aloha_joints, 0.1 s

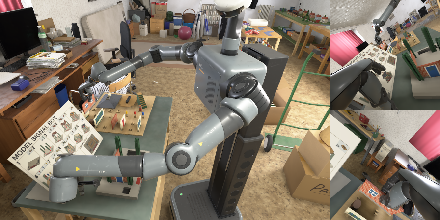R joints 46 67 -57 79 49 -50 56, 695 -437 188, 1 0 -100, 93 -36 1, 1, tips 17 36 123, 24 54 125, 6 53 124, -14 43 56. L joints 53 26 -24 47 91 -76 -76, 683 126 154, 3 -27 -96, -13 95 -27, 96, tips 17 13 122, 29 -106 123, 6 -107 125, -18 -107 121. Torso joints 737. Base. Camera 475 682 829, -20 -80 -57, -97 23 1
[0.921, 0.445, -0.410, 0.816, 1.589, -1.326, -1.330, 1.00, 0.017, 0.013, 0.122, 0.029, -0.106, 0.123, 0.006, -0.107, 0.125, -0.018, -0.107, 0.121, 0.802, 1.163, -0.998, 1.382, 0.852, -0.873, 0.983, 0.01, 0.017, 0.036, 0.123, 0.024, 0.054, 0.125, 0.006, 0.053, 0.124, -0.014, 0.043, 0.056, 0.737, 0.000, 0.000, 0.000]

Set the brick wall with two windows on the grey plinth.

[0.920, 0.446, -0.410, 0.818, 1.589, -1.325, -1.329, 1.00, 0.017, 0.013, 0.122, 0.029, -0.106, 0.123, 0.006, -0.107, 0.125, -0.018, -0.107, 0.121, 0.806, 1.233, -0.959, 1.559, 0.853, -0.987, 1.049, 0.00, 0.018, 0.044, 0.121, 0.024, 0.049, 0.123, 0.006, 0.049, 0.123, -0.013, 0.042, 0.057, 0.737, 0.000, 0.000, 0.000]
